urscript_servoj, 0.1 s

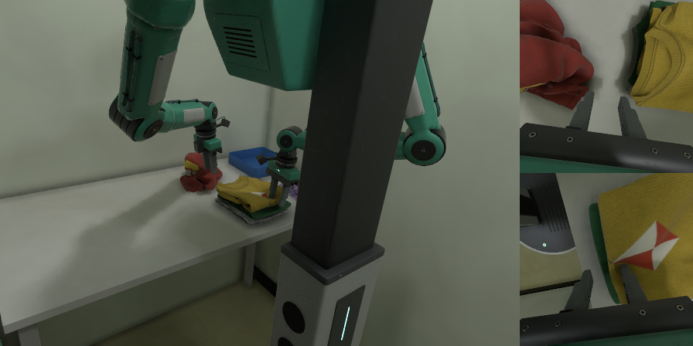R joints -24 22 -21 113 12 -78 -63, 276 -211 75, 6 8 -100, 100 0 5, 40. L joints 36 -1 -66 63 38 -74 -35, 527 -111 109, 0 -17 -99, -100 1 0, 35. Torso joints 919. Base. Camera -491 525 603, 70 -60 -38, -62 -78 9
servoj([-0.4132, 0.3783, -0.3730, 1.9709, 0.2137, -1.3579, -1.0987]) # right
rq_move(162) # right
servoj([0.6315, -0.0233, -1.1493, 1.1006, 0.6616, -1.2900, -0.6165]) # left
rq_move(173) # left
set_torso([0.919])
set_base([0.000, 0.000, 0.0000])

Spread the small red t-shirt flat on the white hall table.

servoj([-0.4149, 0.3808, -0.3730, 1.9839, 0.2215, -1.3794, -1.0954]) # right
